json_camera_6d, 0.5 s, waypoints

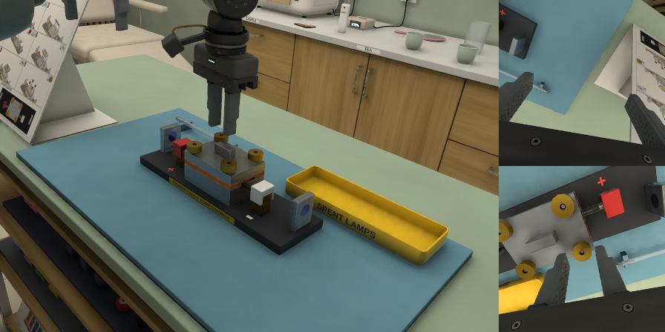R -45 -71 735, -7 87 48, -62 -42 67, 32. L -270 -261 778, -7 88 48, -87 -29 40, 110. Camera 1258, 7 -88 -48
{"right": {"position": [-0.045, -0.071, 0.735], "rotation": [-0.783, 0.248, -0.571, -0.618, -0.416, 0.667], "gripper": 0.032}, "left": {"position": [-0.270, -0.261, 0.778], "rotation": [-0.491, 0.386, -0.781, -0.869, -0.287, 0.404], "gripper": 0.110}}

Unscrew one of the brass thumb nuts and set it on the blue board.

{"right": {"position": [-0.047, -0.056, 0.743], "rotation": [-0.782, 0.249, -0.571, -0.619, -0.416, 0.666], "gripper": 0.032}, "left": {"position": [-0.270, -0.261, 0.778], "rotation": [-0.491, 0.387, -0.781, -0.869, -0.287, 0.404], "gripper": 0.110}}
